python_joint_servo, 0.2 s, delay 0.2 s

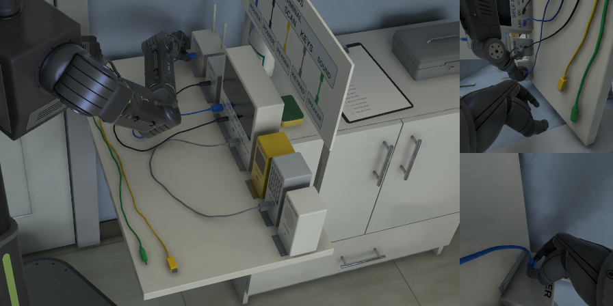R joints 40 0 -56 61 -5 -40 -13, 643 47 895, 65 -32 -69, 46 89 2, 4, tips 13 28 104, 13 51 105, 5 38 53, -9 36 47, -18 35 43. L joints -21 9 -13 133 -12 -57 -41, 410 191 933, 49 51 -71, -72 69 0, 16, tips 13 -19 104, 13 -60 105, 5 -36 62, -8 -34 55, -18 -33 50. Torso joints 826. Base. Camera -638 -1077 2263, 56 41 -72, 66 -75 9
right.servo_j([0.705, 0.004, -0.976, 1.073, -0.084, -0.692, -0.226])
right.gripper.move(0.004)
right.move_thumb(0.013, 0.028, 0.104)
right.move_index(0.013, 0.051, 0.105)
right.move_middle(0.005, 0.038, 0.053)
right.move_ring(-0.009, 0.036, 0.047)
right.move_little(-0.018, 0.035, 0.043)
left.servo_j([-0.364, 0.155, -0.224, 2.322, -0.211, -1.000, -0.717])
left.gripper.move(0.016)
left.move_thumb(0.013, -0.019, 0.104)
left.move_index(0.013, -0.060, 0.105)
left.move_middle(0.005, -0.036, 0.062)
left.move_ring(-0.008, -0.034, 0.055)
left.move_little(-0.018, -0.033, 0.050)
torso.move(0.826)
base.move(0.000, 0.000, 0.000)

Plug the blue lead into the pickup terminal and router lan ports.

right.servo_j([0.727, 0.004, -0.973, 1.035, -0.056, -0.681, -0.243])
right.gripper.move(0.000)
right.move_thumb(0.017, 0.060, 0.087)
right.move_index(0.019, 0.019, 0.087)
right.move_ring(-0.009, 0.035, 0.047)
left.servo_j([-0.360, 0.153, -0.226, 2.319, -0.213, -1.002, -0.717])
left.move_thumb(0.012, -0.019, 0.104)
left.move_index(0.012, -0.060, 0.105)
left.move_middle(0.006, -0.036, 0.062)
